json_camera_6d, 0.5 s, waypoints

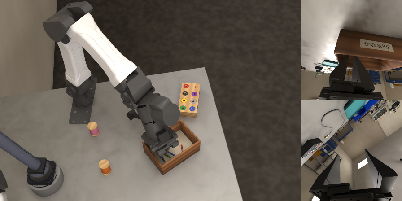R -65 419 800, 97 -14 18, -17 -97 17, 75. L 32 153 1114, 34 84 43, 85 -47 25, 15. Camera 1009, -8 -61 -79
{"right": {"position": [-0.065, 0.419, 0.800], "rotation": [-0.154, 0.200, 0.968, -0.169, -0.970, 0.173], "gripper": 0.075}, "left": {"position": [0.032, 0.153, 1.114], "rotation": [-0.408, -0.282, 0.869, 0.849, -0.467, 0.247], "gripper": 0.015}}

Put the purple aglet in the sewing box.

{"right": {"position": [-0.065, 0.419, 0.800], "rotation": [-0.154, 0.200, 0.968, -0.170, -0.970, 0.173], "gripper": 0.075}, "left": {"position": [0.031, 0.130, 1.096], "rotation": [-0.478, -0.201, 0.855, 0.777, -0.550, 0.305], "gripper": 0.015}}
